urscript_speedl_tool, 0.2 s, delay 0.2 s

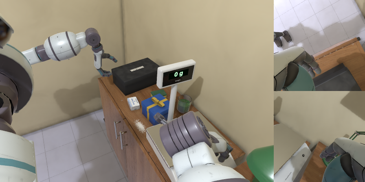R 189 543 328, 0 100 0, 89 0 45, 119, tips 21 -14 152, 30 130 154, 6 130 155. L -175 650 1094, 66 63 41, 49 -78 39, 68, tips 21 -14 153, 30 -102 155, 6 -102 154. Camera 1644, -1 62 79, 100 1 0

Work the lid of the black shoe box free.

speedl(in_tool([0.000, 0.000, 0.000, 0.00, 0.00, 0.00]), a=5) # right
rq_move(0) # right
set_thumb([0.000, 0.000, 0.000]) # right
set_index([0.000, 0.000, 0.000]) # right
set_middle([0.000, 0.000, 0.000]) # right
speedl(in_tool([0.003, -0.118, 0.099, -0.50, 0.00, 0.03]), a=5) # left
rq_move(110) # left
set_thumb([0.000, 0.000, 0.000]) # left
set_index([0.000, 0.000, 0.000]) # left
set_middle([0.000, 0.000, 0.000]) # left
